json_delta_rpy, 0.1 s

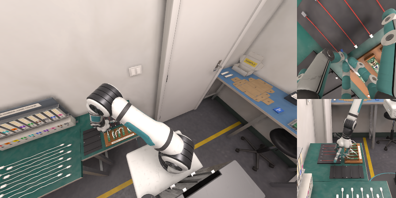R 522 343 842, 24 -2 -97, -97 9 -24, 6, tips 0 -11 145, 100 -32 139, 7 8 145, -7 9 145, -99 -32 140. Base. Camera 12 159 1731, 58 -26 -77, -40 -92 0

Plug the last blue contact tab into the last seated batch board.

{"arm": {"grip": 0.08, "index": {"index_x": 2.3, "index_y": -1.0, "index_z": -1.9}, "middle": {"middle_x": 0.5, "middle_y": 1.0, "middle_z": 0.5}, "little": {"little_x": -2.5, "little_y": -0.8, "little_z": -1.9}}}
